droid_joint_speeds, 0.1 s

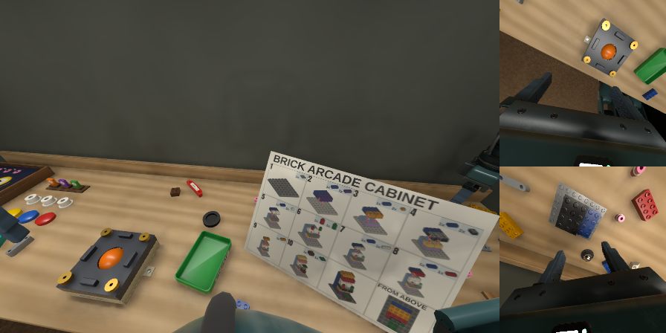R joints 111 80 -119 55 -83 85 -48, 378 -682 970, 0 0 -100, -37 93 0, 68. L joints 145 88 -120 119 104 -110 33, 320 399 1102, 1 -1 -100, 0 -100 1, 110. Torso joints 408. Base. Camera 116 -12 1351, 80 -11 -59, -14 -99 0

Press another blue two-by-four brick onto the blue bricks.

[-0.15, -0.16, 0.10, 0.21, 0.02, -0.07, -1.04, 0.34, 0.00, 0.00, 0.00, 0.00, 0.00, 0.00, 0.00, 0.00, 0.000, 0.000, 0.000, 0.00]
